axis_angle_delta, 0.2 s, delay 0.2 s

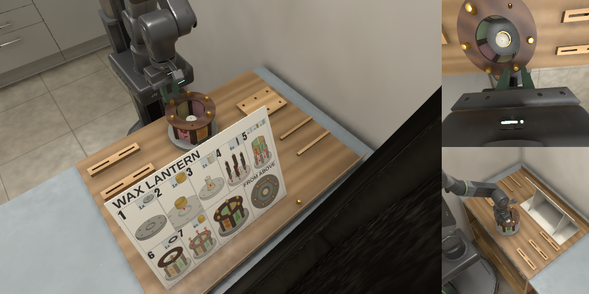R 381 -94 162, 0 0 -100, 0 -100 0, 24. Base. Camera 944 -339 760, -44 35 -83, 61 79 1

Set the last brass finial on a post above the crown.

position: 6.4 7.5 2.4; rotation: 0.02 -0.62 -0.79 2.3; gripper: 2.8
